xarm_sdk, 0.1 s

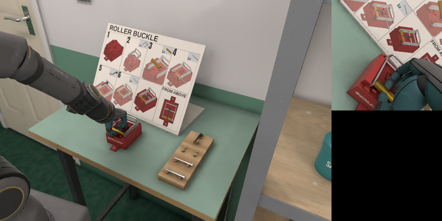R 420 -54 42, -1 -2 -100, 97 -25 0, 2, tips 15 28 90, 16 47 92, 6 37 55. Base. Camera -126 -399 573, 77 27 -58, 33 -95 0
arm.set_servo_cartesian([420.4, -54.1, 42.5, -179.9, 1.2, 75.6])
arm.set_gripper_position(16)
arm.move_thumb(14.8, 27.9, 90.1)
arm.move_index(15.6, 47.0, 91.6)
arm.move_middle(5.6, 37.1, 55.3)
base.move(0.0, 0.0, 0.0)

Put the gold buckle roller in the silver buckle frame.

arm.set_servo_cartesian([419.8, -54.2, 39.9, -180.0, 1.2, 75.6])
arm.set_gripper_position(6)
arm.move_thumb(14.6, 31.2, 89.4)
arm.move_index(16.2, 43.3, 89.9)
arm.move_middle(5.5, 37.1, 55.5)
